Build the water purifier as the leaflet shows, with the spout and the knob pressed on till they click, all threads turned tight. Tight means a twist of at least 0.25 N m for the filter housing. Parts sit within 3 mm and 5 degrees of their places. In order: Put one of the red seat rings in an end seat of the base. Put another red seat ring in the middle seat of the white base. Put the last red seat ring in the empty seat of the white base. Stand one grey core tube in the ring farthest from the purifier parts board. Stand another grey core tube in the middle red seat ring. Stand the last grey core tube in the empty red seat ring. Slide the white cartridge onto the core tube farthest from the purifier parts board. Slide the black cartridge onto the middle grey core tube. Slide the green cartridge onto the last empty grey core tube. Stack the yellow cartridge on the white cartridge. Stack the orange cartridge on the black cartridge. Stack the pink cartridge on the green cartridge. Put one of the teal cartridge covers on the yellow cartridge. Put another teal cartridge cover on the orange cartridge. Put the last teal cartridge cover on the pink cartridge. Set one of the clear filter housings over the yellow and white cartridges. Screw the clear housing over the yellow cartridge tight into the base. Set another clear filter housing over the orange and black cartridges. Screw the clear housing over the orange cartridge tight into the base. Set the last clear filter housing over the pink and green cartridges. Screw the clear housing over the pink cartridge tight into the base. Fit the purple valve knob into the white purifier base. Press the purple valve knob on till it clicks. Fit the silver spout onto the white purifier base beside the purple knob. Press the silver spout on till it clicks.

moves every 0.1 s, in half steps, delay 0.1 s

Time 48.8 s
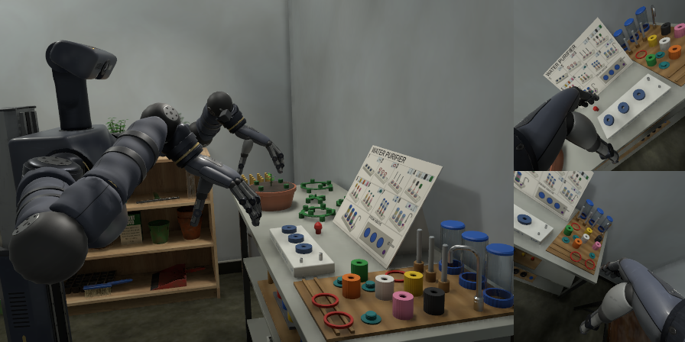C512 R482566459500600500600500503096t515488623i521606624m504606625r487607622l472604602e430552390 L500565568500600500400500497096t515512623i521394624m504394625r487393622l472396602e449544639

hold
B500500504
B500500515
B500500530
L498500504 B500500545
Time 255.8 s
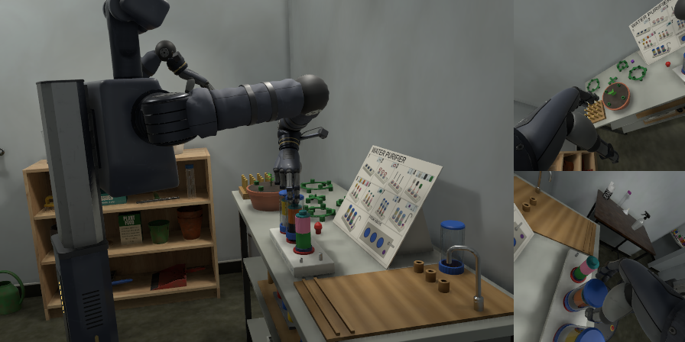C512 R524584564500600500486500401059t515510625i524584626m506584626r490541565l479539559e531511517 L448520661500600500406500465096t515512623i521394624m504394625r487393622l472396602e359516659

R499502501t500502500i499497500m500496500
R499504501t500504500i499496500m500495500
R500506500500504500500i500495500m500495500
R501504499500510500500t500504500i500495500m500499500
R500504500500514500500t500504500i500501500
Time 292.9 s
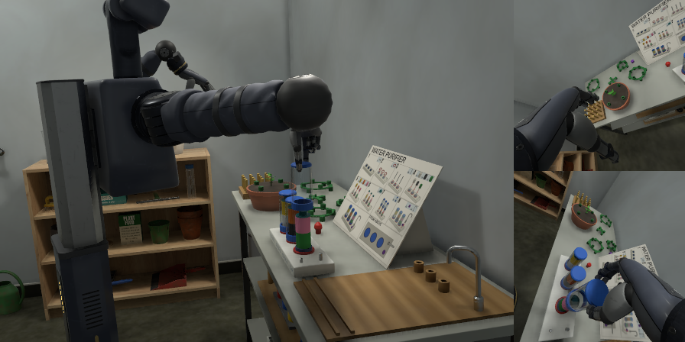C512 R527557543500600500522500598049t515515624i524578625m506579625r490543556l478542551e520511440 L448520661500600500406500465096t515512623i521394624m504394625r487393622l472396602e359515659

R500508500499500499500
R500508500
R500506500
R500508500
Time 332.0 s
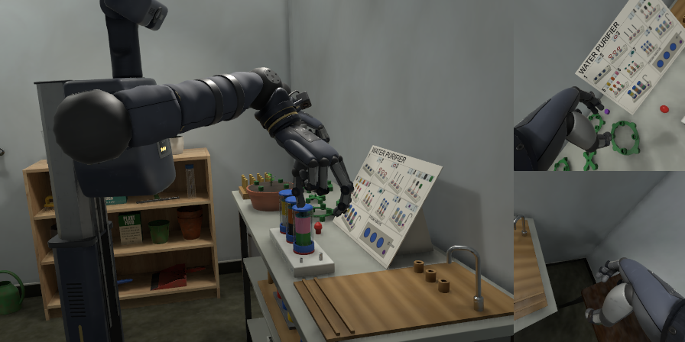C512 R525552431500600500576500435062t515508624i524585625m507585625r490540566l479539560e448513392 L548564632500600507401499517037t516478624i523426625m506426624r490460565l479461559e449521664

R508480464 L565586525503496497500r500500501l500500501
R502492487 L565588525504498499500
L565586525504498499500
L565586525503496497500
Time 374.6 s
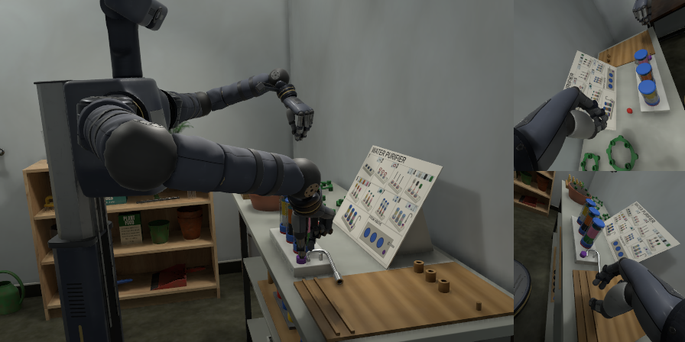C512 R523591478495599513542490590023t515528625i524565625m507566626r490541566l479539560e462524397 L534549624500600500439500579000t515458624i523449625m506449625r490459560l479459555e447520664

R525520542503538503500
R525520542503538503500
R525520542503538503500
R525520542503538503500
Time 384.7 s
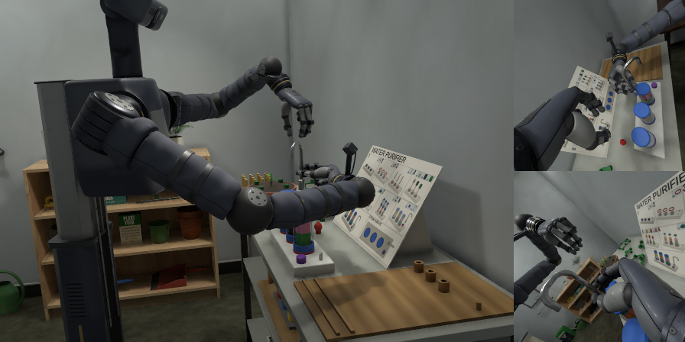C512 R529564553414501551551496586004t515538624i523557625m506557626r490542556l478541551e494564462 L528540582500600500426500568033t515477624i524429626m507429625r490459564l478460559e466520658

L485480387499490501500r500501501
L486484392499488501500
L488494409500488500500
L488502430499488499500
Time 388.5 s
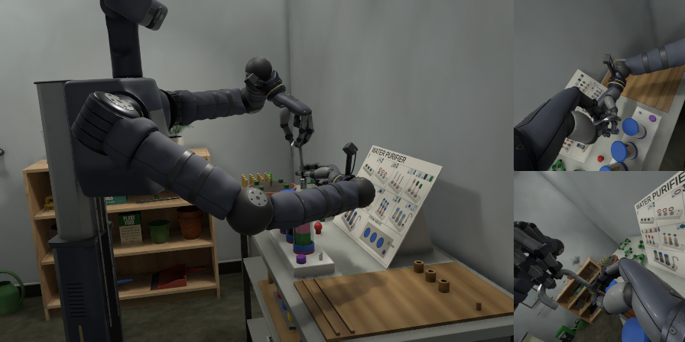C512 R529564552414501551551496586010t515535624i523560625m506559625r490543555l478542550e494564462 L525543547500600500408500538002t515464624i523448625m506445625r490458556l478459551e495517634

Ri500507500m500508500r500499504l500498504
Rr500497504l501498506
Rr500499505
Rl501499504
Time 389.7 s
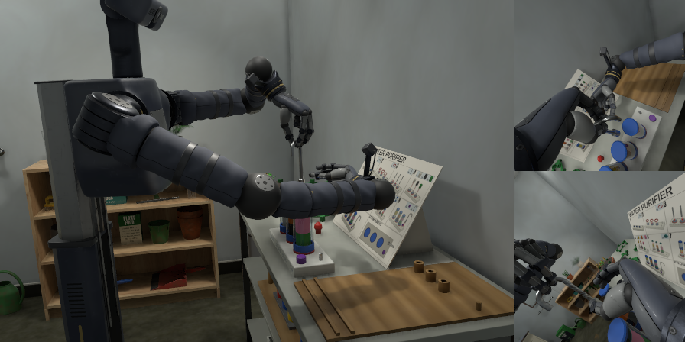C512 R540564546414501550550496586029t515525624i523569625m506569625r490540566l479539559e498557468 L526543547500600500408500538002t515464624i523448625m506446625r489458556l478459551e495517634

R499498499
hold
hold
R506510486496502490500
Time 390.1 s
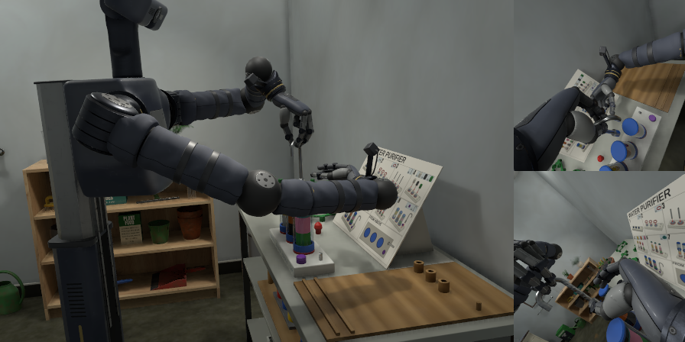C512 R540564546414501550550496586029t515525624i523569625m506569625r490540566l479539559e499557469 L525543547500600500408500538001t515464624i523448625m506446625r489458556l478459551e495517634

R512520471493504477500e504488472
R516524458490506468500
R518526457491506465500
R518528457492506464500
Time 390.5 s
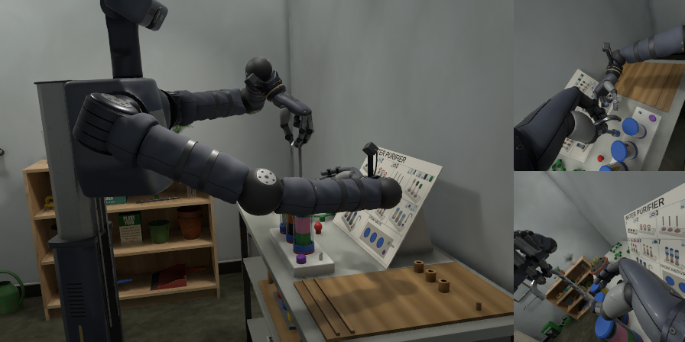C512 R542568541416515552552493585029t515525624i523569625m506569625r490540566l479539559e499555464 L525543547500600500408500538001t515464624i523448625m506446625r489458556l478459551e495517634

R516528458492506464500 L500500497500498500500
R515528457489506464500 L507500483500490500500
R515528457489508464500 L515502468501480501500
R515528454491506465500 L521504452501470501500
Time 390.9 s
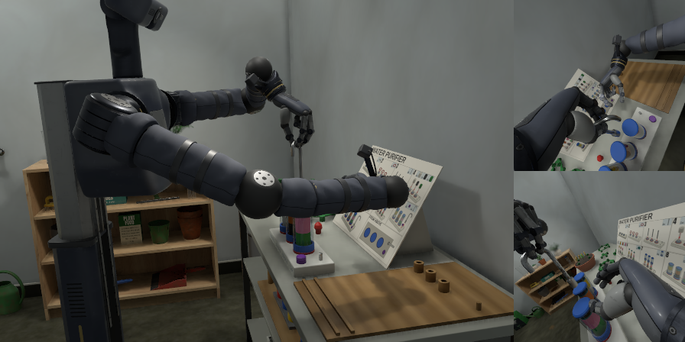C512 R547575532426540554553485584029t515525624i523569625m506569625r490540566l479539559e498554456 L526543546500600500406500535001t515463624i523448625m506446625r489458556l478459551e497517632

R515530454491506465500 L524506443501464499500t502484494i498508497m500506497
R515530457491506465500 L526504442501462499500
R515530457491506465500e484500455 L524504443501462499500e534468416
R516528458491506465500e483500457 L524504443500462500500e527448419
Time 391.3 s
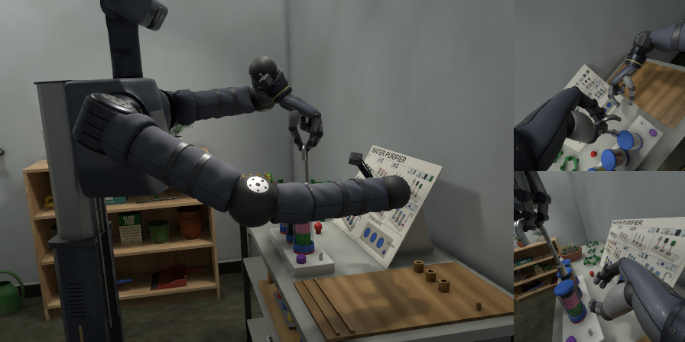C512 R551582523441561554552477583029t515525624i523569625m506569625r490540566l479539559e495555447 L531544535500600501401500512001t515463624i523448625m507446625r489458556l478459551e506514616

R515528457491506463500e478504458 L524504443499462499500t501493498i499506498e517440420
R514530458492506464500e475508460 L521510449501462499500t501498500i500503499m500501500r500499499e511450423
R514530458491508465500 L518520457501464499500t501500500r500499500e508468428
R514532458491508465500 L515540468500476500500t501498499e507496448
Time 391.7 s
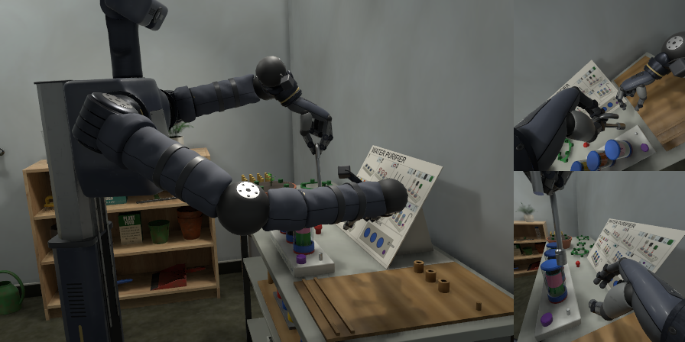C512 R555589513462577551548469582029t515525624i523569625m506569625r490540566l479539559e491556438 L536545523500600501401500484000t515458622i523450625m506449623r489457556l478459551e510503599

R514530458491506465500 L511560479499488499500i499503499l500500501e507522469
R514532461489506464500 L505574493e508540488
R514532461489506464500 L501580501500500500500e506540497
R512532460491506465500 L498582504
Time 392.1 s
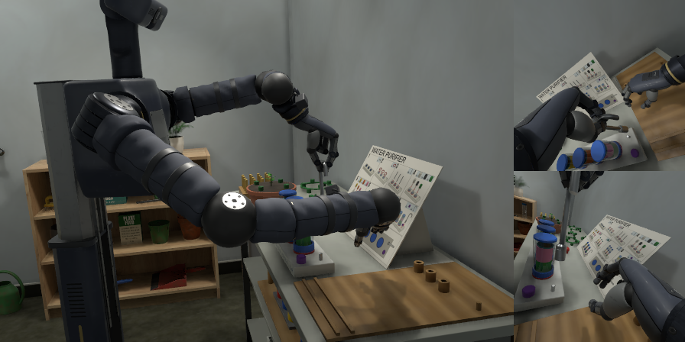C512 R559596504486587546544463582029t515525624i523569625m506569625r490540566l479539559e485558431 L539557518500600501404500472000t515459623i523450625m506449624r490457556l478458551e511506591

R512532460491506465500 L498580504l501500500
R513528464492506470500 L498570504
R510524469494504476500 L498558504
R504516483495502486500 L500534503
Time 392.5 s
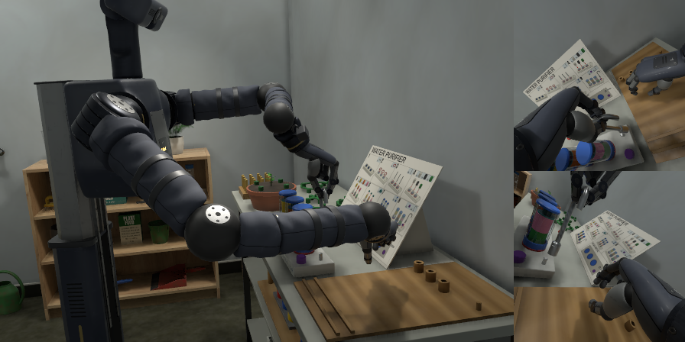C512 R563603496510591541538459583029t515525624i523569625m506569625r490540566l479539559e479562425 L539574519500600501404500472000t515459623i523450625m506449624r490457556l478458551e512515592

R500504494497502494500
hold
hold
R501500501
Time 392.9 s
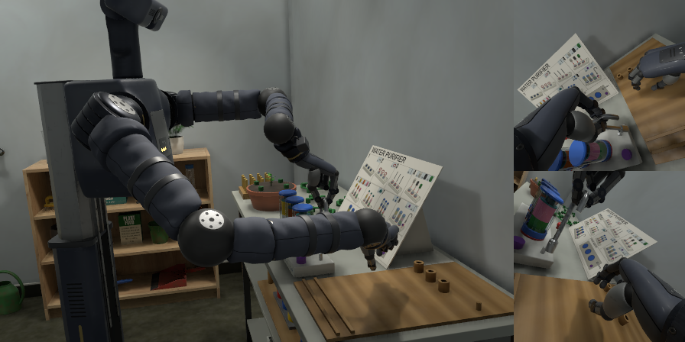C512 R563605493517591538536458583029t515525624i523569625m506569625r490540566l479539559e477563424 L539578519500600501404500472000t515459623i523450625m506449624r490457556l478458551e512518592

hold
L499500501
L497500503
L497500505
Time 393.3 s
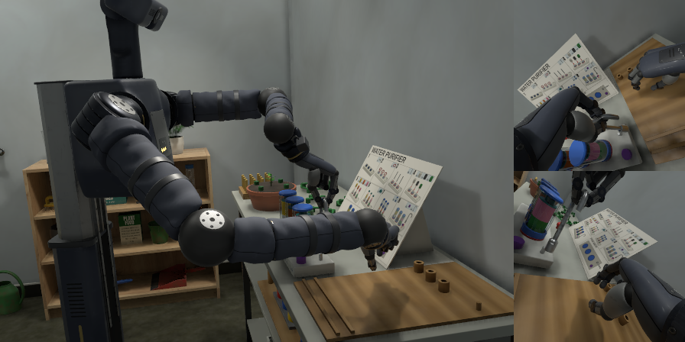C512 R564605493517591538536458583029t515525624i523569625m506569625r490540566l479539559e477563424 L539578519500600501404500472000t515459623i523450625m506449624r490457556l478458551e512518592

L498502510
L498504513
L496504514
L495504515
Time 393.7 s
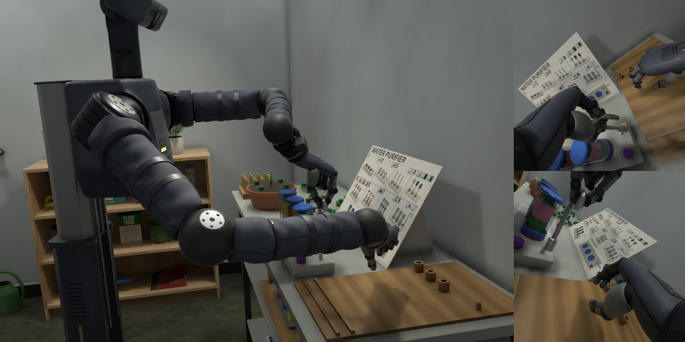C512 R564605493517591538536458583029t515525624i523569625m506569625r490540566l479539559e477563424 L538579521500600501404500472000t515459623i523450625m506449624r490457556l478458551e512518593

L495504515e499498517
L495506515e498494515
L496506517
L495504515
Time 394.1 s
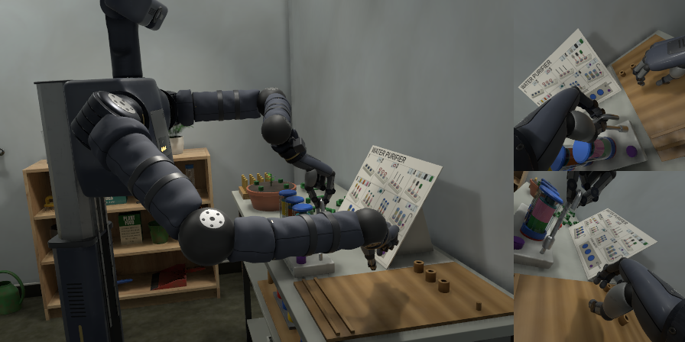C512 R564605493517591538536458583029t515525624i523569625m506569625r490540566l479539559e477563425 L537579523500600501404500472000t515459623i523450625m506449624r490457556l478458551e512518596

L495502512
L498502510
L498502507
L498500504
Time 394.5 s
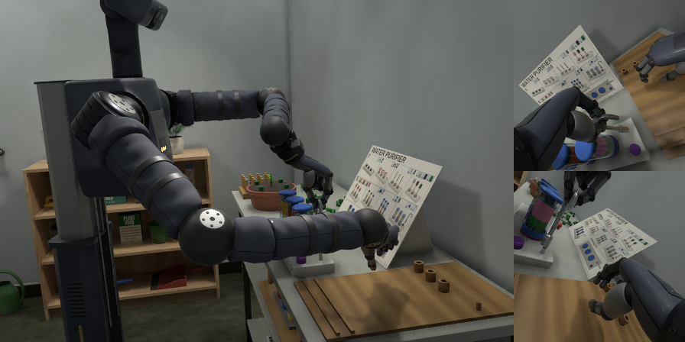C512 R564605494517591538536458583029t515525624i523569625m506569625r490540566l479539559e477563425 L536581527500600501404500472000t515459623i523450625m506449624r490457556l478458551e511518599

hold
hold
hold
L500500500
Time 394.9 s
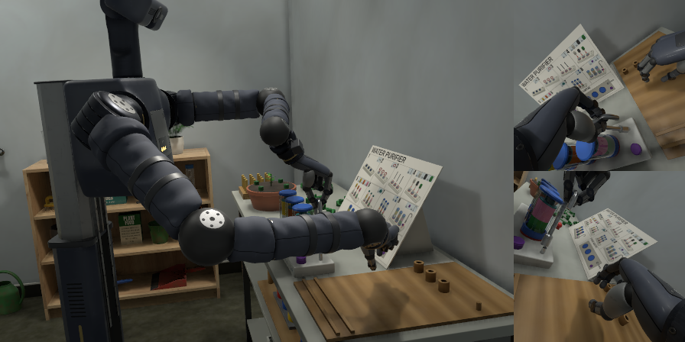C512 R564605494517591538536458583029t515525624i523569625m506569625r490540566l479539559e477563425 L536581527500600501404500472000t515459623i523450625m506449624r490457556l478458551e511518599

hold
L501502501
L503502500
hold
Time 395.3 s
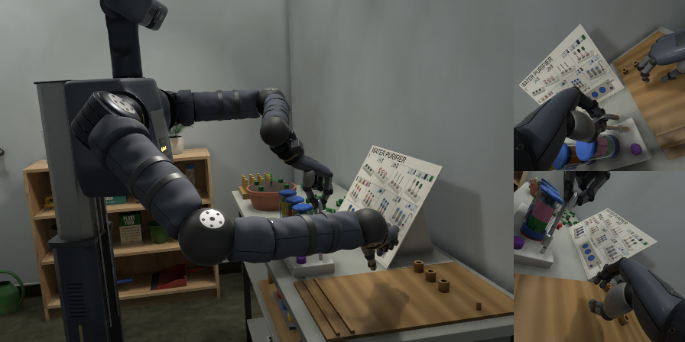C512 R564605493517591538536458583029t515525624i523569625m506569625r490540566l479539559e477563425 L536581527500600501404500472000t515459623i523450625m506449624r490457556l478458551e511518599

L503502500
hold
L501502501
L501500501
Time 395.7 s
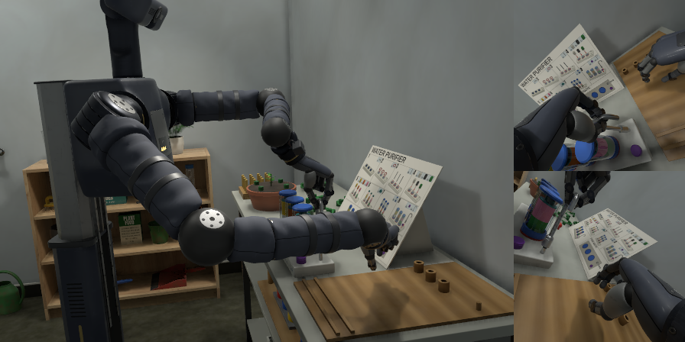C512 R564605493517591538536458583029t515525624i523569625m506569625r490540566l479539559e477563425 L537581527500600501404500472000t515459623i523450625m506449624r490457556l478458551e511519599

hold
hold
hold
L500500500
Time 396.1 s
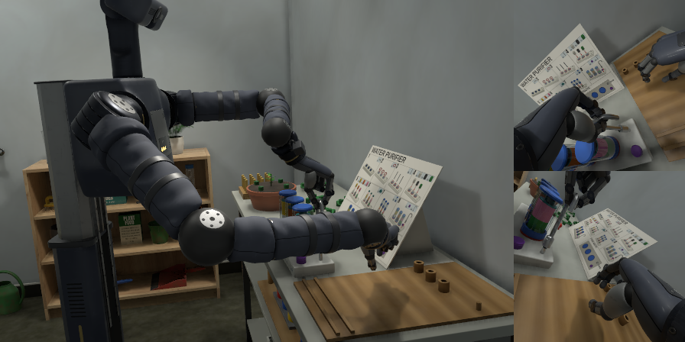C512 R564605494517591538536458583029t515525624i523569625m506569625r490540566l479539559e477563425 L537581527500600501404500472000t515459623i523450625m506449624r490457556l478458551e511519600

hold
L499502499
hold
L499504499
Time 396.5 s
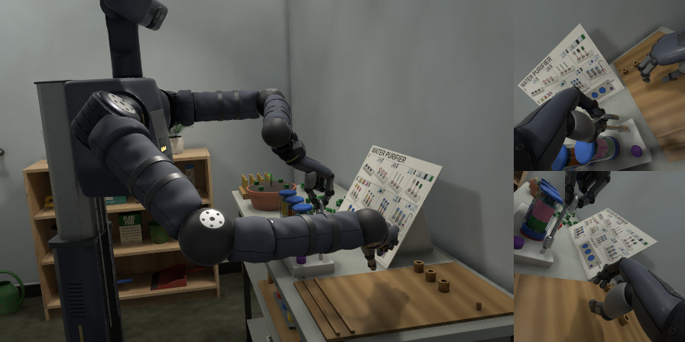C512 R564605494517591538536458583029t515525624i523569625m506569625r490540566l479539559e477563425 L537582527500600501404500472000t515459623i523450625m506449624r490457556l478458551e511519600

hold
L499504501
hold
hold
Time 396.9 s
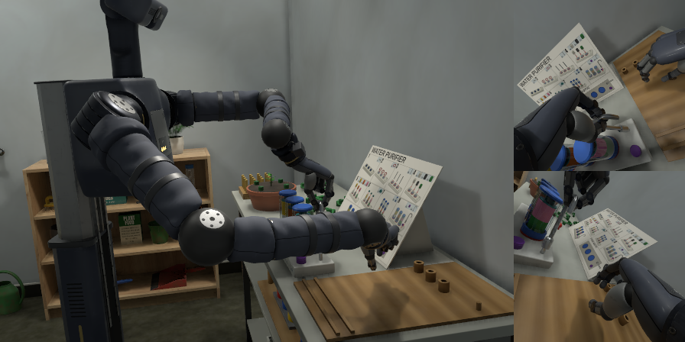C512 R564605493517591538536458583029t515525624i523569625m506569625r490540566l479539559e477563425 L537582527500600501404500472000t515459623i523450625m506449624r490457556l478458551e511519599

L500500500
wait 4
L500500497
hold
L500500494
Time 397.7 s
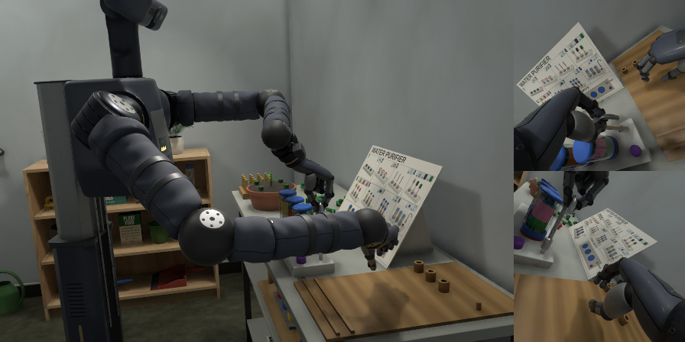C512 R564605494517591538536458583029t515525624i523569625m506569625r490540566l479539559e477563425 L537583527500600501404500472000t515459623i523450625m506449624r490457556l478458551e511520599

L500500492
L501502489
L499502487
L501502486
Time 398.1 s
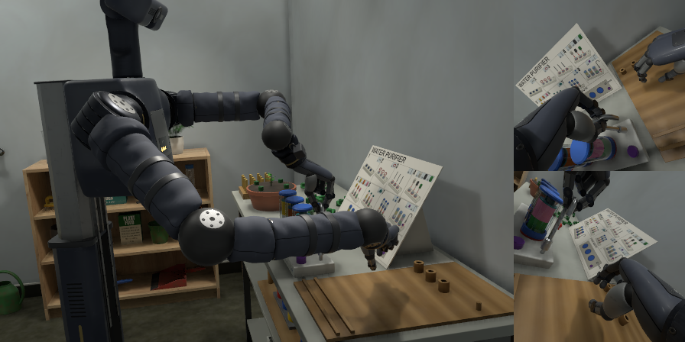C512 R564605494517591538536458583029t515525624i523569625m506569625r490540566l479539559e477563425 L537583525500600501404500472000t515459623i523450625m506449624r490457556l478458551e511520598

L502502485
L501504483
L499506484t501496499
L501506486i499504499
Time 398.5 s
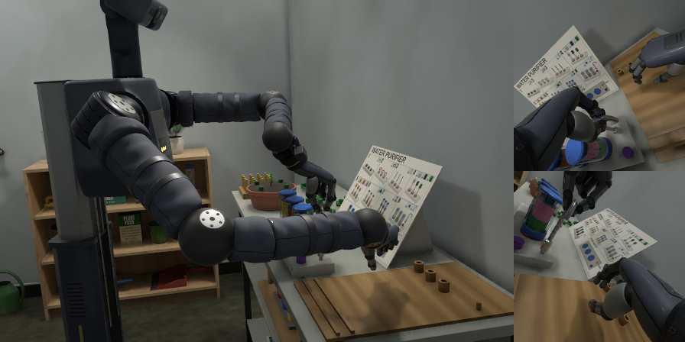C512 R564605494517591538536458583029t515525624i523569625m506569625r490540566l479539559e477563425 L538584522500600501404500472000t515459623i523450625m506449624r490457556l478458551e512521594

L501508486t501495499m500502500
L502508487
L501508489t501494498i499505498
L500508492t501493498m499503499
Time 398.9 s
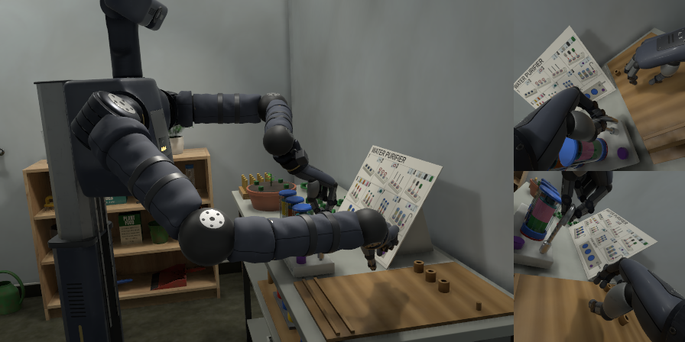C512 R564605493517591538536458583029t515525624i523569625m506569625r490540566l479539559e477563425 L538586519500600501404500472000t515459623i524451625m506450624r490457556l478458551e512522591

L499510493
L502508496i498505498
L501506499t501492497r500500499
L500504500
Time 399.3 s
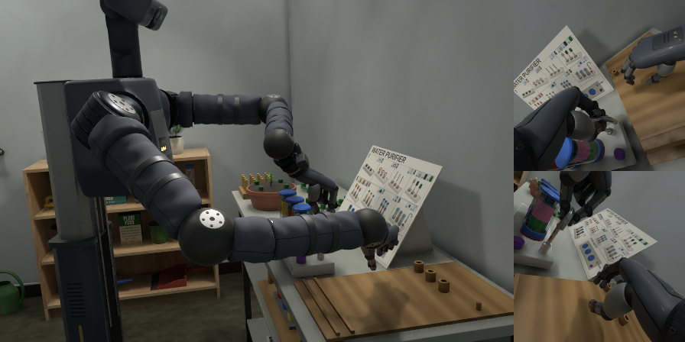C512 R564605493517591538536458583029t515525624i523569625m506569625r490540566l479539559e477563425 L538587518500600501404500472000t515459623i524451625m506450624r490457556l478458551e512524589

Li498506498m500503498
Lt501492497
hold
Lt502491497
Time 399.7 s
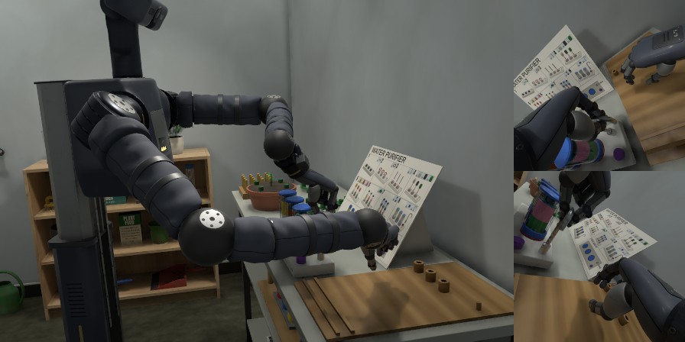C512 R564605493517591538536458583029t515525624i523569625m506569625r490540566l479539559e477563425 L538588518500600501404500472000t515459623i523451625m506451624r490457556l478458551e512524589

Lt501493498i499505498
Lt500498499i500502499m500501499
Lt500501500i500499500m500499500
Lt500502500i500497500m500498500
Lt500505500i499493500m500494500r500501501l500501501
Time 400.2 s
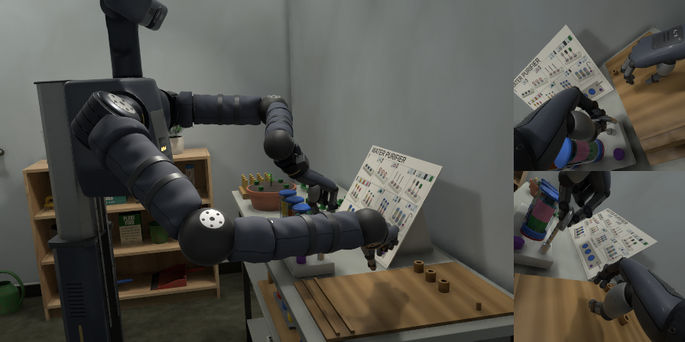C512 R564605494517591538536458583029t515525624i523569625m506569625r490540566l479539559e477563425 L538588517500600501404500472000t514460623i524451625m506450624r490457556l478458551e512524589

Lt500511501i501486501m500488501r500500503l500501504
Lt500509501i500487500m500488501r500502506l500501503
Li500491500m500492501r500501503l501501506
Lr500503504
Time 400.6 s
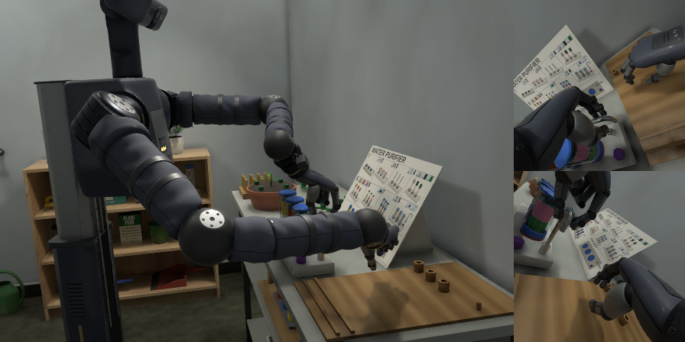C512 R564605494517591538536458583029t515525624i523569625m506569625r490540566l479539559e477563425 L538588518500600501404500472016t514469624i524438625m506438624r490458560l478460554e512524589

Lr500502504l501501504
L499500501500502500500l500500502e500494500
L500496503500512500500e499490511
L500490506500522500500r500499502l500500501
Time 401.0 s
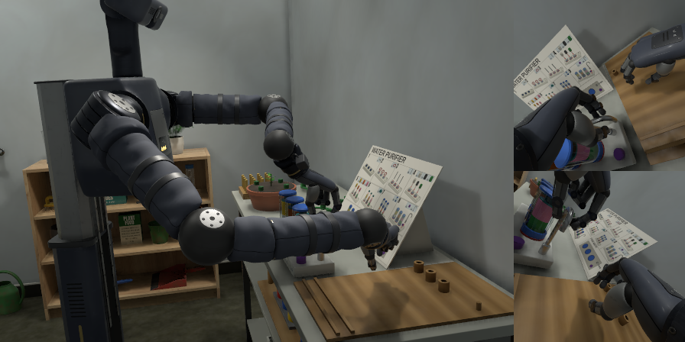C512 R564605493517591538536458583029t515525624i523569625m506569625r490540566l479539559e477563425 L538588518500600501404500473019t515470624i523436625m506437625r490461564l478461559e512523589

L500486506497528500500
L500482506497530500500
L500482506500528500500
L498482504500524500500
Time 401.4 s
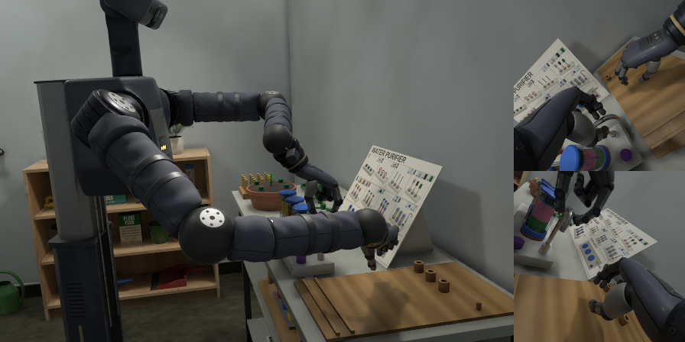C512 R564605494517591538536458583029t515525624i523569625m506569625r490540566l479539559e477563425 L538585519500600500400500494019t514470624i523436625m506437625r490460566l478461560e512521596

L499486501499514501500e499486517
Le498490507
L500496500
hold
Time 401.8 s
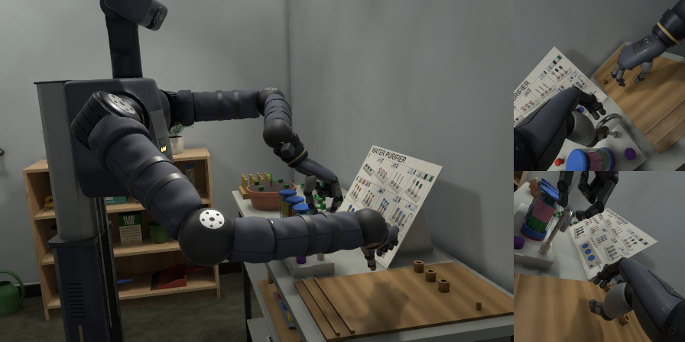C512 R564605494517591538536458583029t515525624i523569625m506569625r490540566l479539559e477563425 L538583519500600500400500502019t514470624i523436625m506437625r490460566l478461560e511518600

hold
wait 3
L500502500
hold
hold
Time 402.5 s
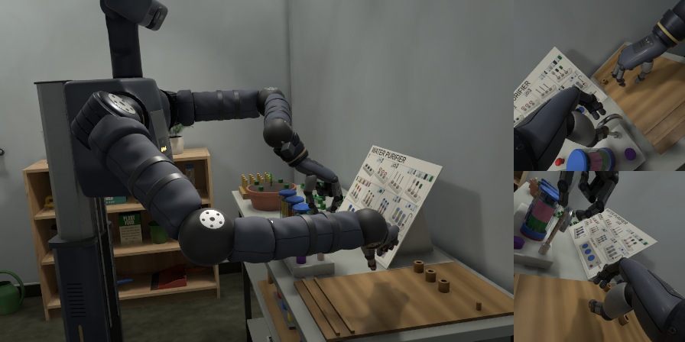C512 R564605493517591538536458583029t515525624i523569625m506569625r490540566l479539559e477563425 L538582519500600500400500502019t514470624i523436625m506437625r490460566l478461560e511518600

hold
Lt501496500i500504500m501504500
hold
Lt500496500i500505500
Lt500496500i500505500m500504500
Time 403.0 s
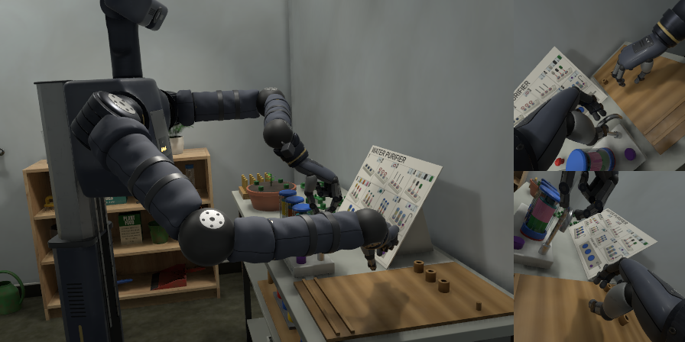C512 R564605494517591538536458583029t515525624i523569625m506569625r490540566l479539559e477563425 L538582519500600500400500502013t515467624i523439625m507440625r490460566l478461560e511518600

Li500505500m500504500
Lt500496500i500505500m500504501
Lt500501500i500501500m500504501
Lm500505500
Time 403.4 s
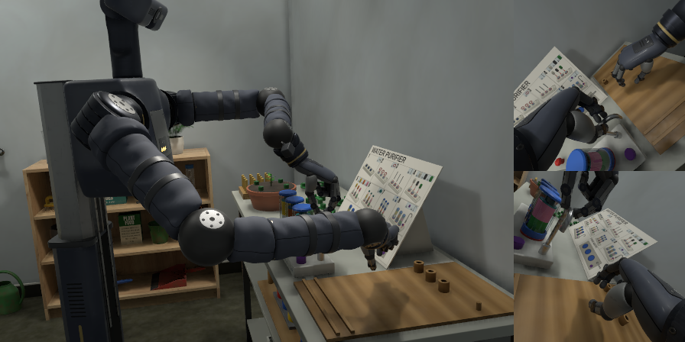C512 R564605494517591538536458583029t515525624i523569625m506569625r490540566l479539559e477563425 L538582519500600500400500502007t515465625i524443626m507444625r490460566l478461560e511518600

Lt500496499i500503499m499501499
Lt501489497i499505498m499502498r500500498l501500498
Lt501485496i499507498m499503498r500500497
Lm500504498l501500497
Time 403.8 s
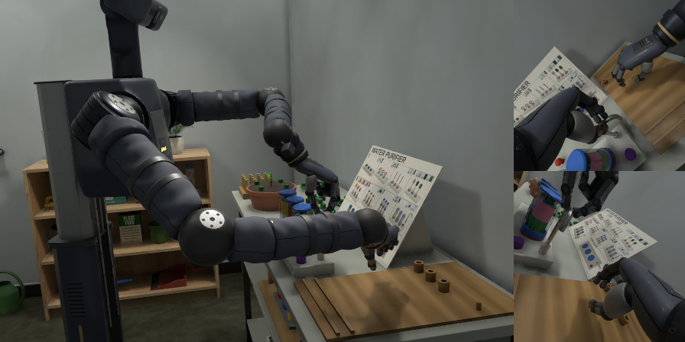C512 R564605494517591538536458583029t515525624i523569625m506569625r490540566l479539559e477563425 L538582519500600500400500502005t515465624i524444625m506445625r490460565l479461559e511518600

L501500501500494500500t501488496r500500497
L501502501500484500500m500505497r500500497l501500497
L501502499500478500500
L501502499501476499500r500500497l500500498
